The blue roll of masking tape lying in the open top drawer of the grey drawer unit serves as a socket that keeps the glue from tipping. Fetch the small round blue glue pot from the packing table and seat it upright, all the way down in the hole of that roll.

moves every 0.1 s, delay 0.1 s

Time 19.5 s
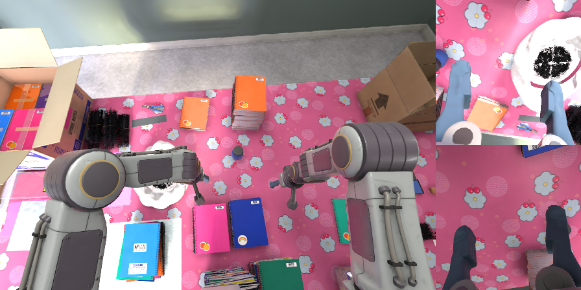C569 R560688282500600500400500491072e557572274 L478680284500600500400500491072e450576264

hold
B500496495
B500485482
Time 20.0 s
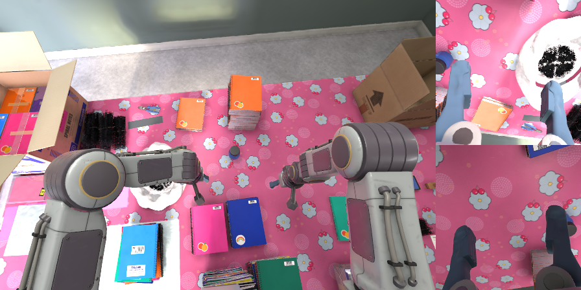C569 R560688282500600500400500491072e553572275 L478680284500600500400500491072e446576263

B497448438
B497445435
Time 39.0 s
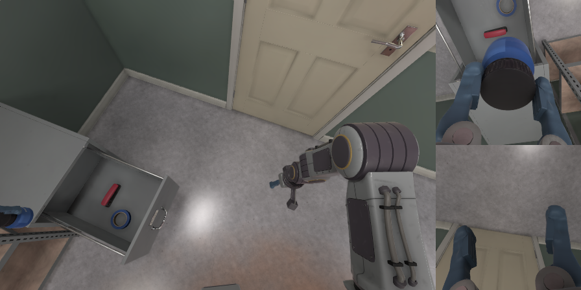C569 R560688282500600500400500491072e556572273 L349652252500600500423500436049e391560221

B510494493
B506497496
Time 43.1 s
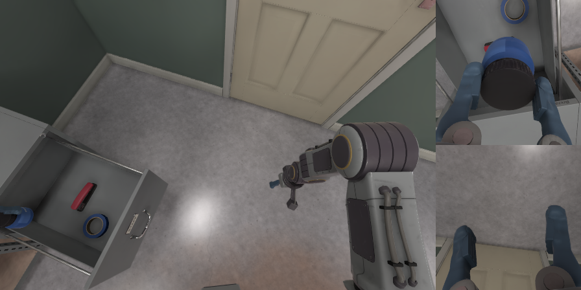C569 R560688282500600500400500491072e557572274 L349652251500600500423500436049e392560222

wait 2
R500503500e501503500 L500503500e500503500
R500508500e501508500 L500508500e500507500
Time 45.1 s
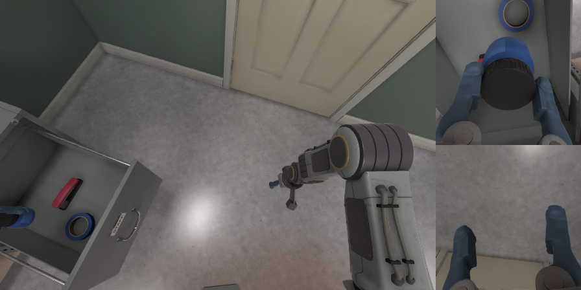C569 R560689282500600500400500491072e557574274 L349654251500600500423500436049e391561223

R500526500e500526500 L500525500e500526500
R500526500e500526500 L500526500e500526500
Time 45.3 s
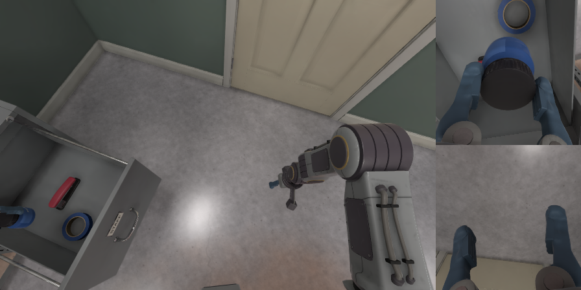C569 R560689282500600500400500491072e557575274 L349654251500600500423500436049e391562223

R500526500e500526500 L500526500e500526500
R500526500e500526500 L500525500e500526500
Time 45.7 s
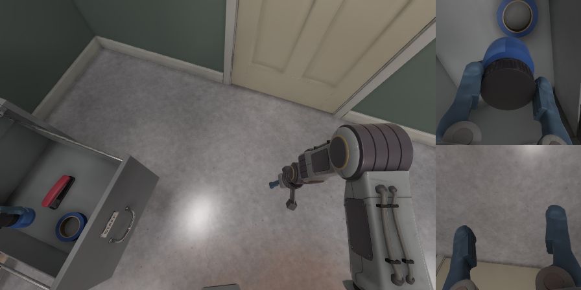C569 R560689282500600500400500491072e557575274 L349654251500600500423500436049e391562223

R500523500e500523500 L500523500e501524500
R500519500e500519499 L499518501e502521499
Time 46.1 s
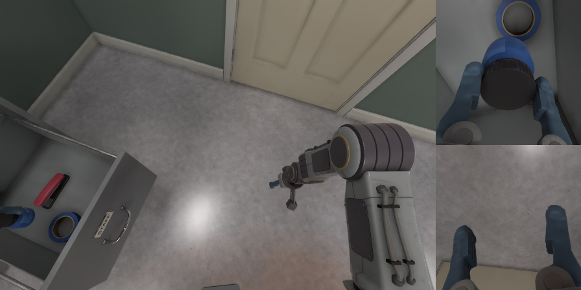C569 R560688282500600500400500491072e557573274 L349653251500600500423500436049e392561223

hold
L500500500
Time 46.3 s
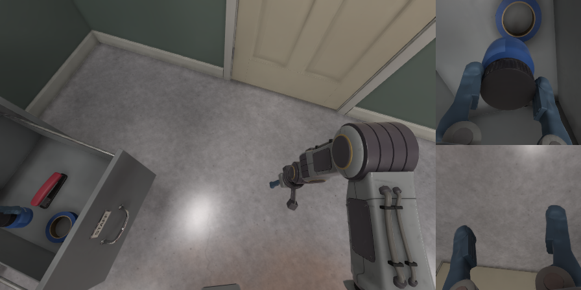C569 R560687282500600500400500491072e557572274 L349652252500600500423500436049e392560223

hold
hold
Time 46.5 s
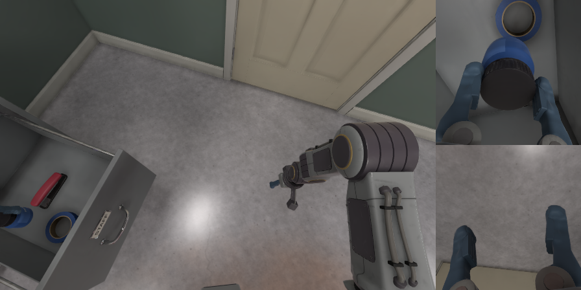C569 R560687282500600500400500491072e557572274 L349652251500600500423500436049e392560223

hold
L500507497
L500515494
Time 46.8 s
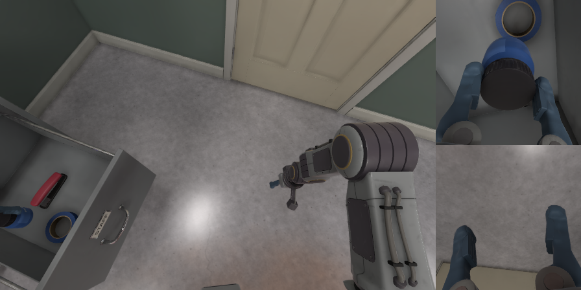C569 R560688282500600500400500491072e557572274 L349652251500600500423500436049e392560223

L500527489
L500535487
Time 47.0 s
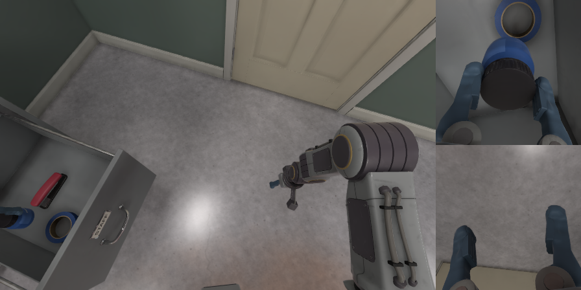C569 R560688282500600500400500491072e557572274 L349655250500600500423500436049e391562222

L500544486
L500550488500500500500
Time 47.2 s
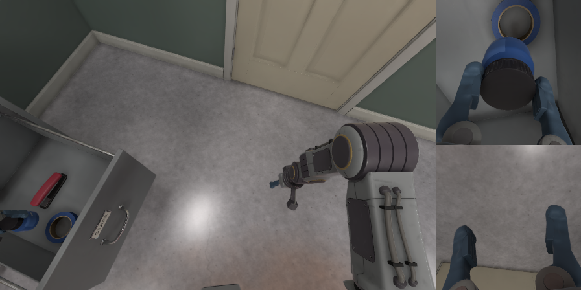C569 R560688282500600500400500491072e557572274 L349664247500600500423500436049e389566222

L500551490
L499548493
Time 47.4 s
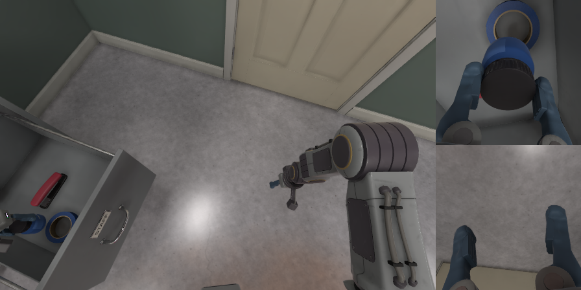C569 R560688282500600500400500491072e557572274 L349673246500600500423500436049e387573223

L499541495
L499535497
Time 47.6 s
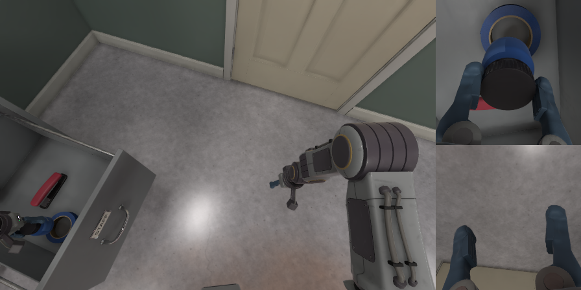C569 R560688282500600500400500491072e557572274 L349681244500600500423500436049e386579224

L500526499
L500519499
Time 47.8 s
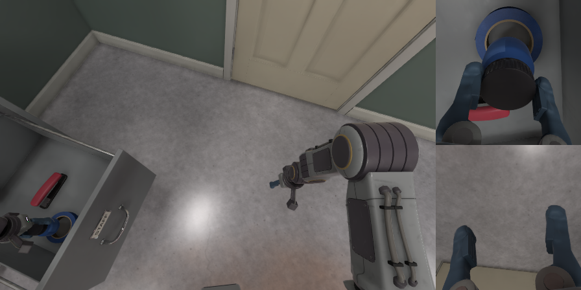C569 R560688282500600500400500491072e557572274 L349686244500600500423500436049e386584225

L500510500
hold
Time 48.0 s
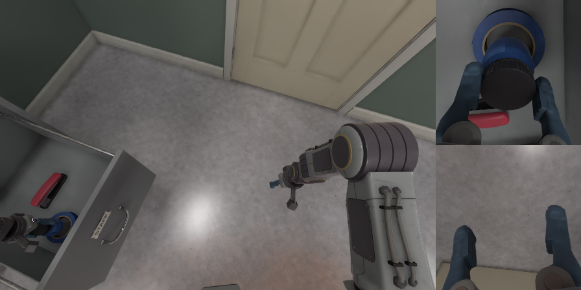C569 R560688282500600500400500491072e557572274 L349688244500600500423500436049e386586225

hold
hold
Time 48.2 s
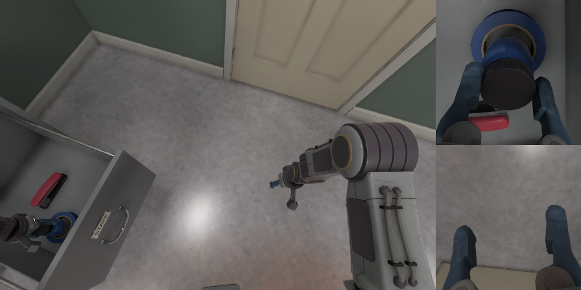C569 R560688282500600500400500491072e557572274 L349689244500600500423500436049e386586225

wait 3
L500500501
hold
hold
L500499501
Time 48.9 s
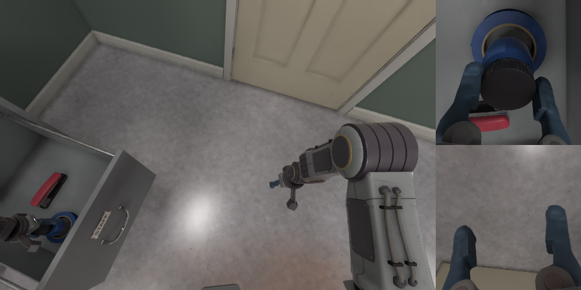C569 R560688282500600500400500491072e557572274 L349689244500600500423500436049e386587225

hold
hold
L499506499
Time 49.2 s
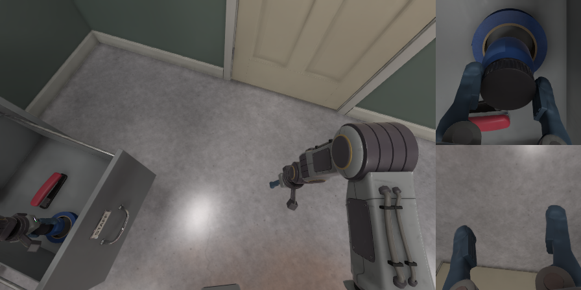C569 R560688282500600500400500491072e557572274 L349689244500600500423500436049e386586225

L498512498
L499519498
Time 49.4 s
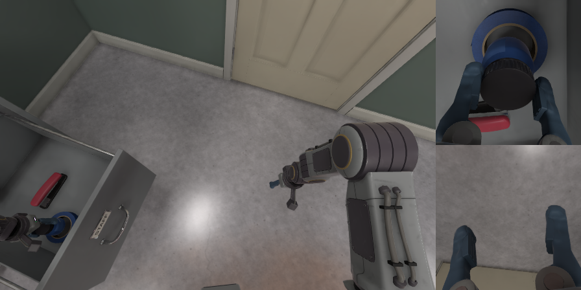C569 R560688282500600500400500491072e557572274 L349691244500600500423500436049e386588225

L499521499
L499520501
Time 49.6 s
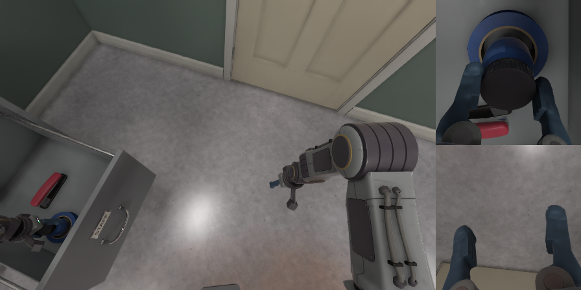C569 R560688282500600500400500491072e557572274 L349694244500600500423500436049e387592226

L499518501
L500514500
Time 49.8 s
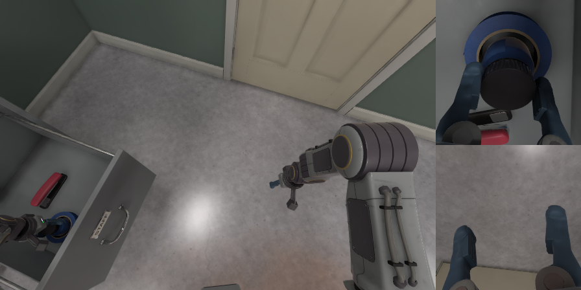C569 R560688282500600500400500491072e557572274 L349698244500600500423500436049e387596226

L500510500
hold
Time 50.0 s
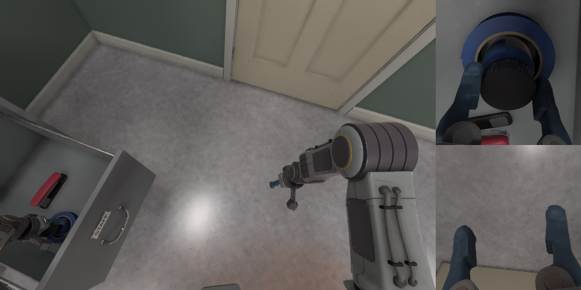C569 R560688282500600500400500491072e557572274 L349700244500600500423500436050e388598227

hold
hold
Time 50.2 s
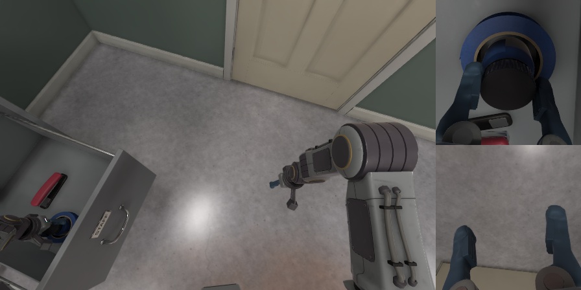C569 R560688282500600500400500491072e557572274 L349700244500600500423500436049e388598227

L501502499
hold
L501503499500500500513
hold
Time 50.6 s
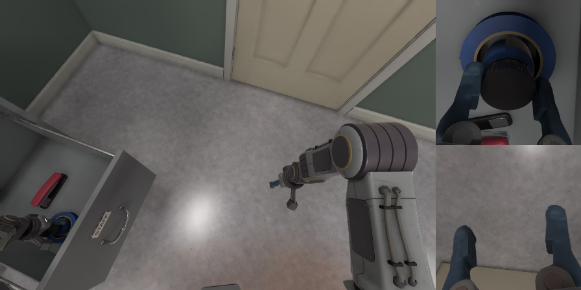C569 R560688282500600500400500491072e557572274 L349700244500600500423500436049e388598227

hold
hold
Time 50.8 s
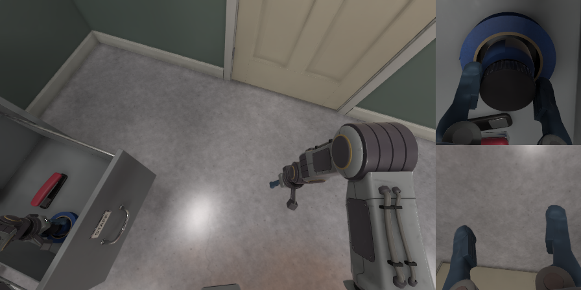C569 R560688282500600500400500491072e557572274 L349700244500600500423500436058e388599227

hold
hold
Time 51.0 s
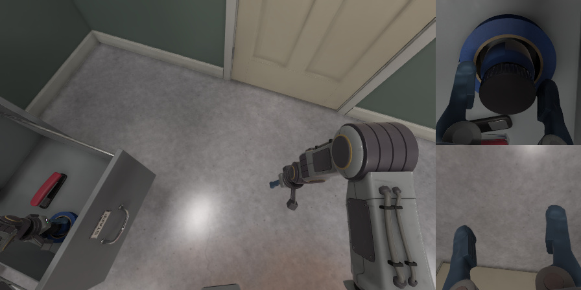C569 R560688282500600500400500491072e557572274 L349700244500600500423500436063e388599227

L500498500500500500509
L500491500
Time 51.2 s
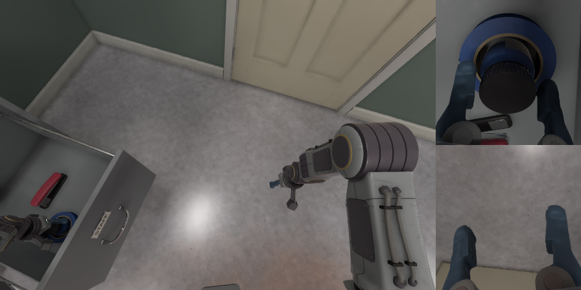C569 R560688282500600500400500491072e557572274 L349700244500600500423500436070e388599227

L500481501
L499469501
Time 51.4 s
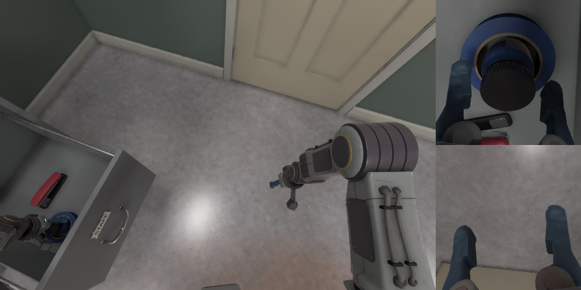C569 R560688282500600500400500491072e557572274 L349698244500600500423500436072e387596226

L499458500
L500446500
